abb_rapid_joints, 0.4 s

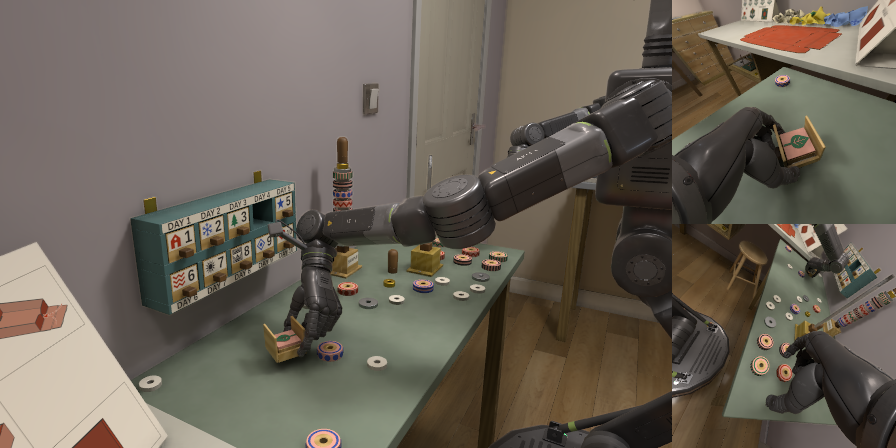R joints 67 79 -85 130 93 -45 -32, 302 -216 132, 0 0 -100, 26 97 -1, 45, tips 15 6 124, 15 88 125, 6 44 74, -10 40 66, -21 39 59. L joints 58 38 -66 49 33 -103 169, 502 528 35, 24 41 -88, 86 -50 0, 34, tips 15 -13 124, 15 -80 125, 7 -44 70, -10 -40 62, -21 -40 56. Torso joints 308. Base. Camera 19 1169 499, 50 -82 -29, -85 -52 -1
T_ROB_R: MoveAbsJ [67.2,79.2,-85.4,129.9,92.8,-45.2,-32.2], vmax, fine, tool0;
T_ROB_R: g_MoveTo 44.6;
T_ROB_R: Set_thumb [15.2,5.9,124.4];
T_ROB_R: Set_index [15.3,87.6,125.4];
T_ROB_R: Set_middle [6.5,43.6,73.8];
T_ROB_R: Set_ring [-9.8,40.2,65.9];
T_ROB_R: Set_little [-21.2,39.4,59.3];
T_ROB_L: MoveAbsJ [58.4,37.8,-66.1,49.1,33.1,-102.9,168.7], vmax, fine, tool0;
T_ROB_L: g_MoveTo 34.0;
T_ROB_L: Set_thumb [15.0,-13.0,124.4];
T_ROB_L: Set_index [15.4,-80.0,125.4];
T_ROB_L: Set_middle [6.5,-44.1,69.8];
T_ROB_L: Set_ring [-9.7,-40.2,61.9];
T_ROB_L: Set_little [-20.9,-40.1,55.8];
Set_torso [308.2];
Set_base [0.0,0.0,0.0];

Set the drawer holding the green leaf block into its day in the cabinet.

T_ROB_R: MoveAbsJ [67.1,79.2,-85.5,129.9,92.7,-45.2,-32.2], vmax, fine, tool0;
T_ROB_R: g_MoveTo 44.8;
T_ROB_R: Set_thumb [15.2,6.0,124.4];
T_ROB_R: Set_index [15.4,87.8,125.4];
T_ROB_R: Set_middle [6.5,43.6,73.9];
T_ROB_R: Set_ring [-9.9,40.3,65.5];
T_ROB_R: Set_little [-20.9,39.4,59.3];
T_ROB_L: MoveAbsJ [62.0,46.8,-69.0,70.6,33.4,-108.6,165.3], vmax, fine, tool0;
T_ROB_L: g_MoveTo 19.2;
T_ROB_L: Set_thumb [17.0,-36.7,120.5];
T_ROB_L: Set_index [18.0,-55.4,120.5];
T_ROB_L: Set_middle [6.5,-44.1,65.4];
T_ROB_L: Set_ring [-9.6,-40.6,57.7];
T_ROB_L: Set_little [-20.8,-40.2,53.4];
Set_base [0.0,0.2,0.0];
